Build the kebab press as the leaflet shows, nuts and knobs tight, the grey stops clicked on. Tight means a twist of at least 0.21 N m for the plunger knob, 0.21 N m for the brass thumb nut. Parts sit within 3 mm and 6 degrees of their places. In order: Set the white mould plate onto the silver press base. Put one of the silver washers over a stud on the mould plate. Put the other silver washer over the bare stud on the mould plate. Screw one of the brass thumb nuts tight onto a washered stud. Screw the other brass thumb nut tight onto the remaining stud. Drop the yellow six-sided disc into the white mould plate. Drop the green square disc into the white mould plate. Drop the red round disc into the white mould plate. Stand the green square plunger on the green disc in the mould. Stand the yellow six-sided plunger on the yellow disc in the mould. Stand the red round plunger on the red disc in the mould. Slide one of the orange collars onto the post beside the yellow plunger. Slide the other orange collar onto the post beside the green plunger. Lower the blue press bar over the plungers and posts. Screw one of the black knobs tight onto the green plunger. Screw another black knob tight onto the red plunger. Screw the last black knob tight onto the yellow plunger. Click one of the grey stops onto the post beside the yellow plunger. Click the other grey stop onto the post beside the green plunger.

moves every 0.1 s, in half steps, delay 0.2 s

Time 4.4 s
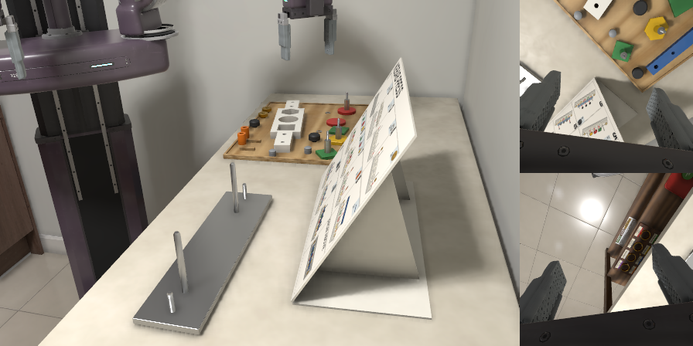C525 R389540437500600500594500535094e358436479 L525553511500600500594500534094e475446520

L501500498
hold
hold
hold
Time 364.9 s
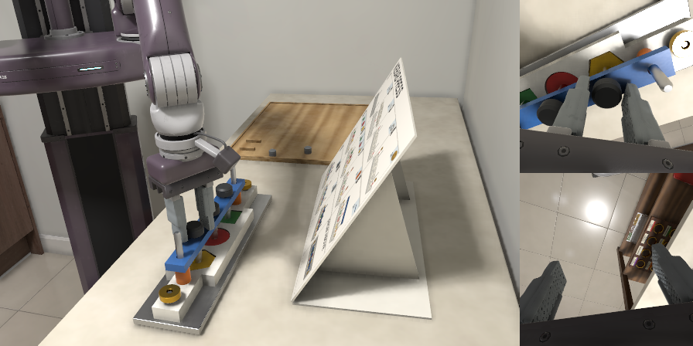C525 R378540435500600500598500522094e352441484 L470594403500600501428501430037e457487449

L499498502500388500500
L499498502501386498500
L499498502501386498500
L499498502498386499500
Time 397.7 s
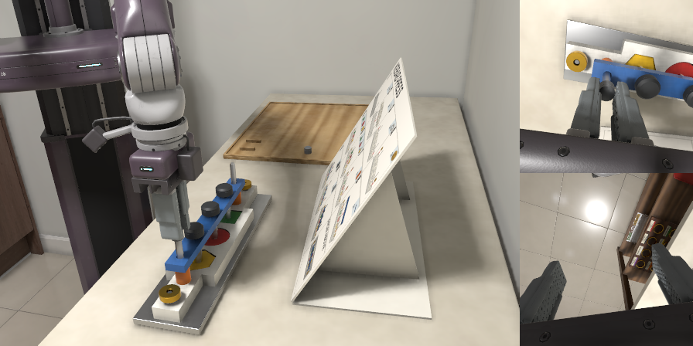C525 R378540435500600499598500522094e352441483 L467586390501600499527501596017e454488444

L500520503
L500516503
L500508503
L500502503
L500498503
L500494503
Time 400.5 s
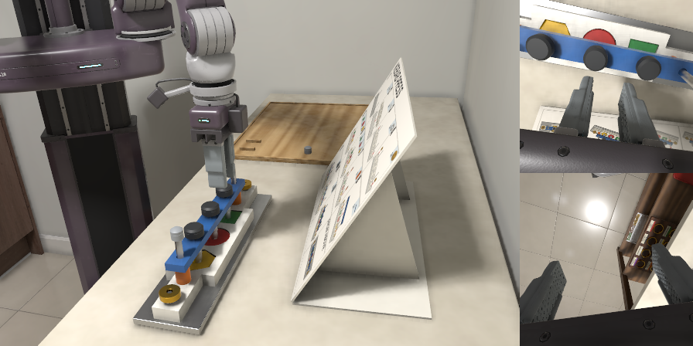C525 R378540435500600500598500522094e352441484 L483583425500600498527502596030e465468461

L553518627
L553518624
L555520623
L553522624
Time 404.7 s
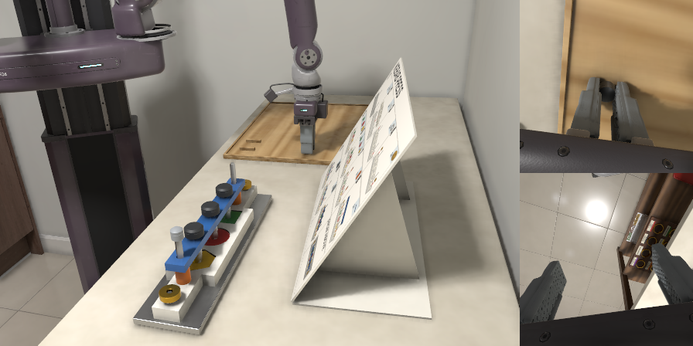C525 R378540435500600499598500522094e352441484 L525612518500600500526500596017e506487518

L498488499
L498478496
L496466478
L490460454
L479456431
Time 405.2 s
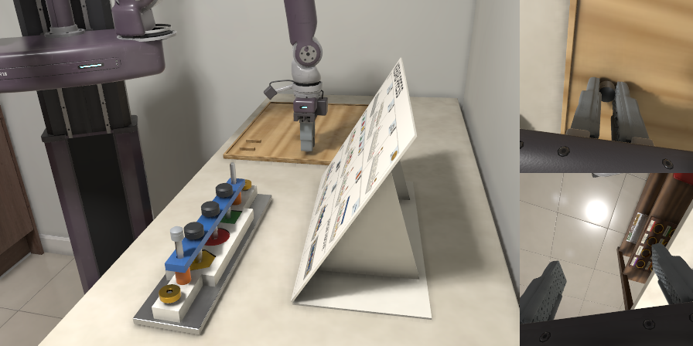C525 R379540435500600499598500522094e352441484 L525609517500600500526500596017e506485518

L468454416
L459454408
L453456405
L449458407
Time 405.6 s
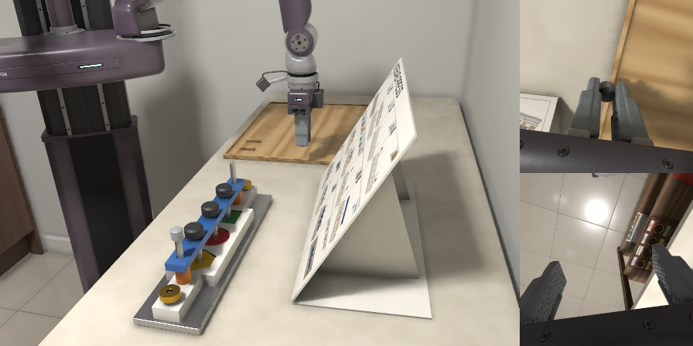C525 R378540435500600499598500522094e352441484 L520600502501600501526499596017e501477508

L447460408497500500500
L445462409
L443462407
L442464409
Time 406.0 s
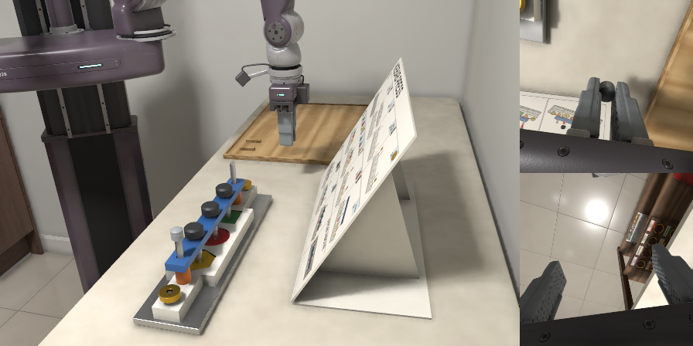C525 R379540435500600499598500522094e352441483 L510592483501600500526499596017e491468493

L439466409
L436472412
L435476416
L440484429
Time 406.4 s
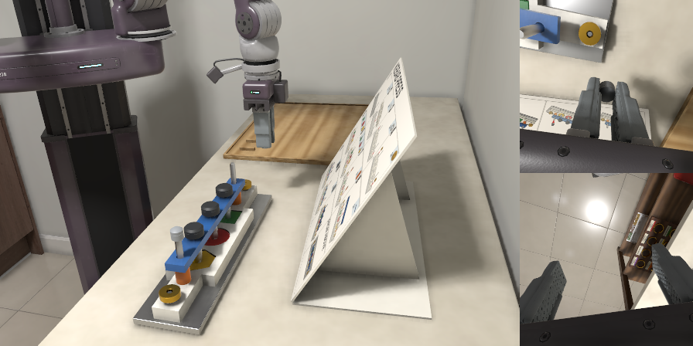C525 R378540435500600499598500522094e352441483 L498584463501600500526499596017e479463482

L448492444
L459500464
L472504481
hold
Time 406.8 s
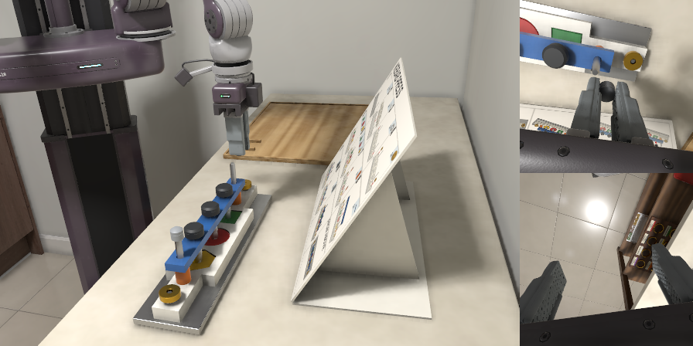C525 R378540435500600499598500522094e352441483 L486582449501600500527500596017e470461474

L494500500
hold
hold
hold
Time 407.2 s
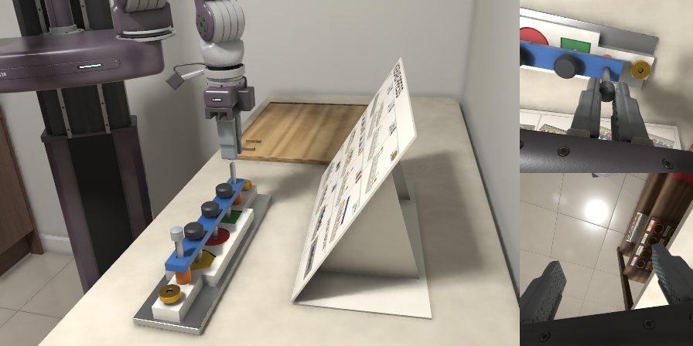C525 R378540435500600500598500522094e352441483 L484583448500600499526500596017e468461472

hold
L499502502
L499506502
L499510502
L499510502
L499508502
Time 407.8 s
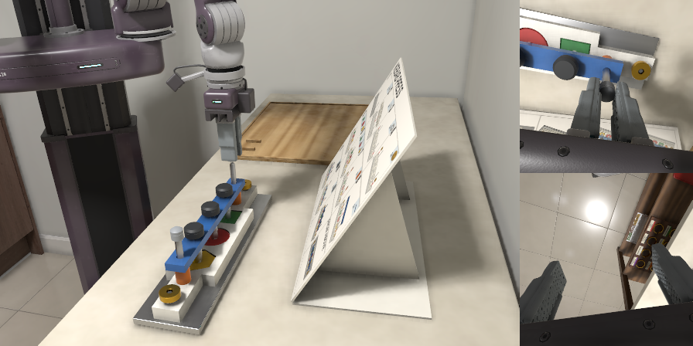C525 R378540435500600500598500522094e352441484 L484584448500600500526500596017e468462471

L499506502
hold
L499500502
hold
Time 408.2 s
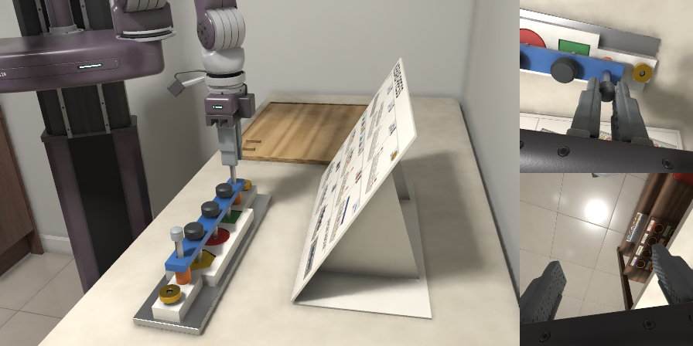C525 R378540435500600500598500522094e352441484 L484586448500600500526500596017e469464470

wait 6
L500502503
L500506503
L497508503
L499510502
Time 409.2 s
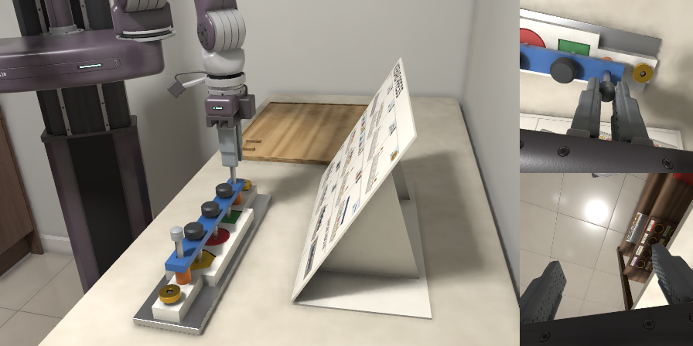C525 R378540435500600500598500522094e352441483 L484586448500600499526501596017e469464470

L499512502
L499518502
L499520502
L500522503
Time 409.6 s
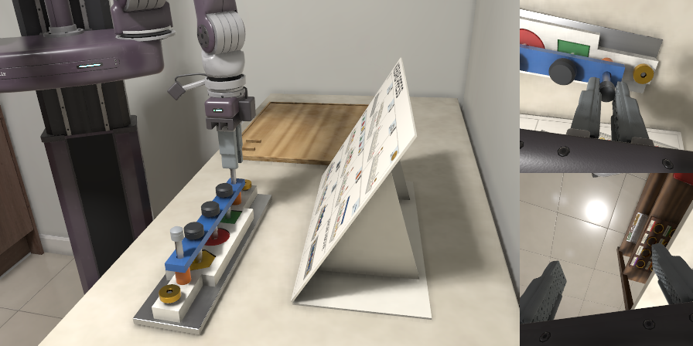C525 R378540435500600499598500522094e352441483 L484587448501600499526501596017e469465469

L499522504
hold
hold
hold
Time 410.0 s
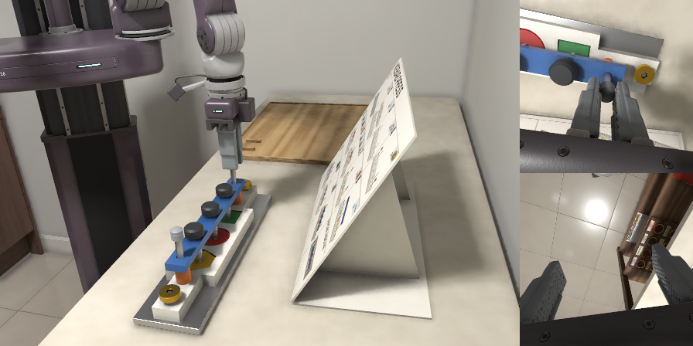C525 R378540435500600499598500522094e352441483 L484588447501600499526501596017e469466469

L499516504
L499512504
L499506504
L499500504
L499496504
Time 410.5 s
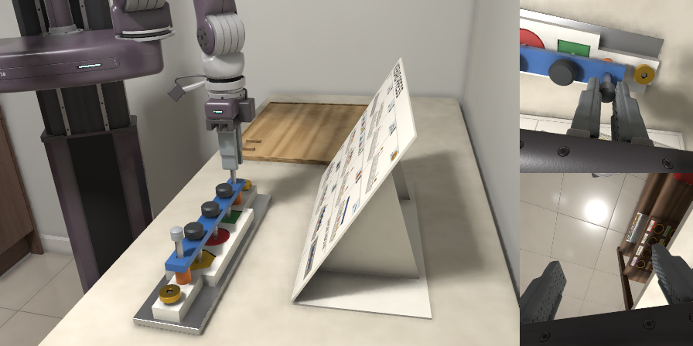C525 R378540435500600499598500522094e352441483 L484588447501600499526501596017e469466469

L499494504
hold
hold
L499494504500500500510
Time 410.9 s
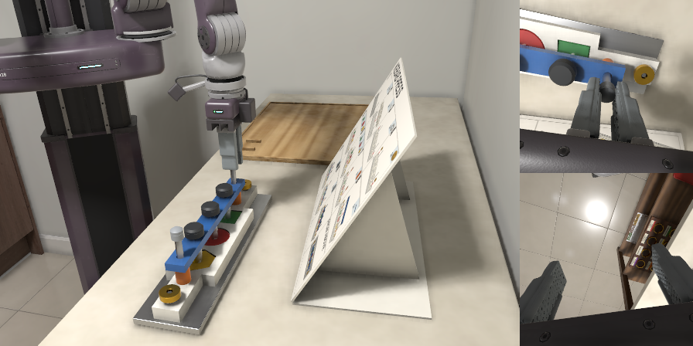C525 R378540434500600500598500522094e352441484 L484588447500600499526501596017e469465470

hold
hold
hold
L498498499
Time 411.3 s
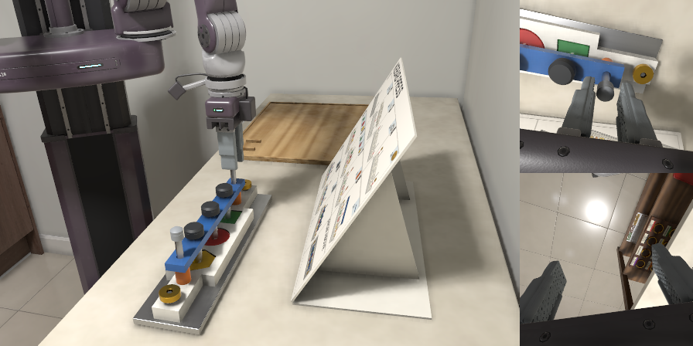C525 R378540435500600499598500522094e352441484 L484587448500600499526501596027e469465470

hold
hold
hold
L497490503
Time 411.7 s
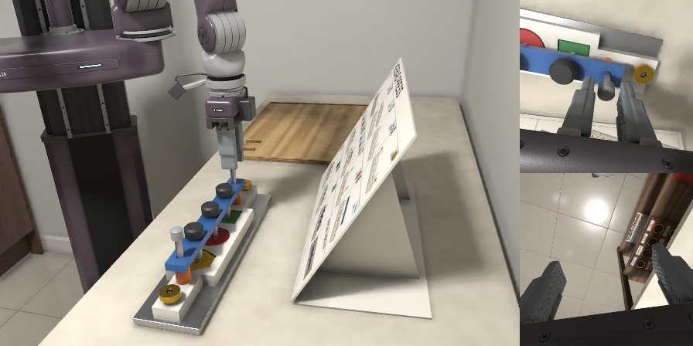C525 R378540435500600500598500522094e352441483 L484587448500600499526501596027e469465470

L497478503
L494458500
L487444497500500500533
L473434492
L458432487
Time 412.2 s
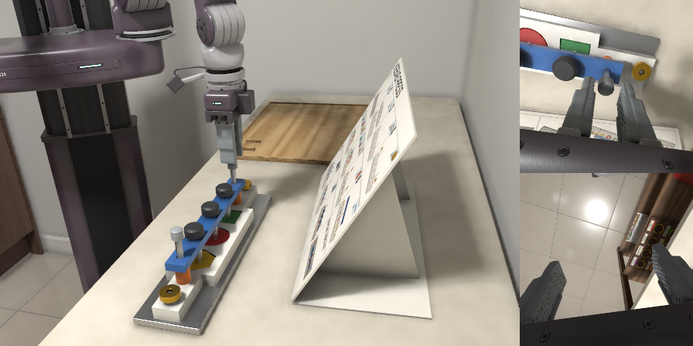C525 R378540435500600500598500522094e352441483 L484583447500600499526501596027e467461472

L451432483
L449440485
L461454487
L475470492
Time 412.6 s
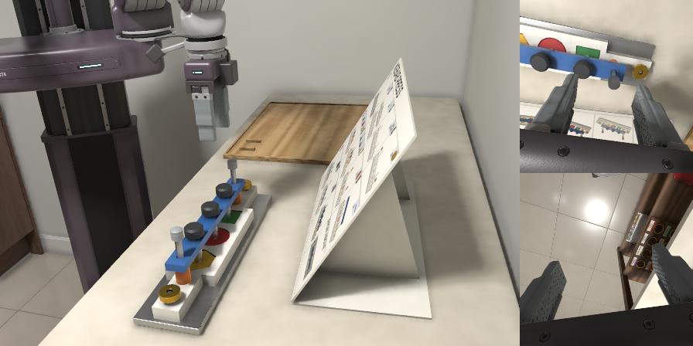C525 R378540435500600500598500522094e352441483 L476569445501600499526501596060e459452477

L488484495
hold
L499500502
hold
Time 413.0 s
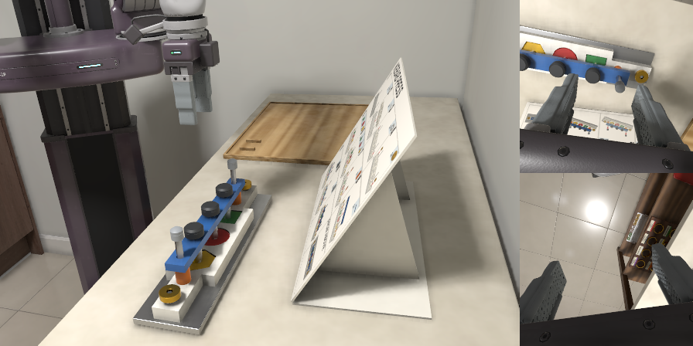C525 R378540435500600500598500522094e352441483 L470562442500600499526501596060e454448480

hold
hold
hold
hold
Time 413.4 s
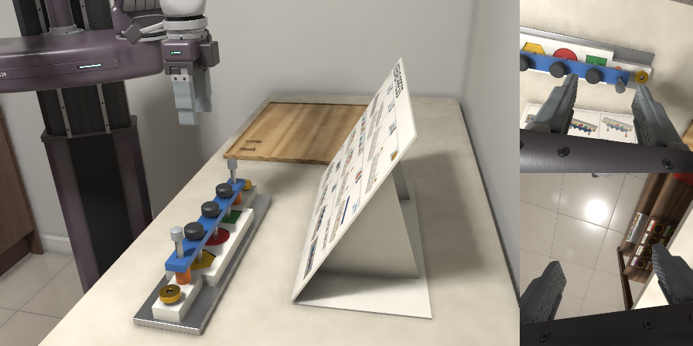C525 R378540435500600500598500522094e352441483 L470562442500600499526501596060e454448480

hold
hold
hold
hold
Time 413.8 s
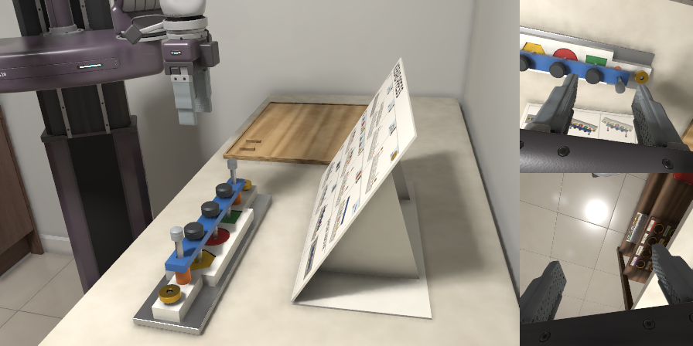C525 R378540435500600500598500522094e352441483 L470562442500600499526501596060e454448480

hold
hold
hold
hold
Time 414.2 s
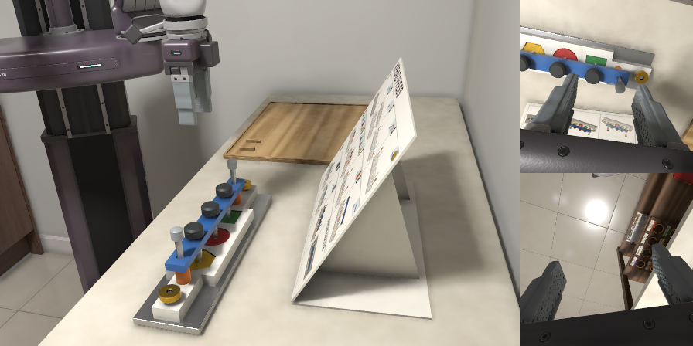C525 R378540435500600500598500522094e352441483 L470562442500600499526501596060e454448480

done
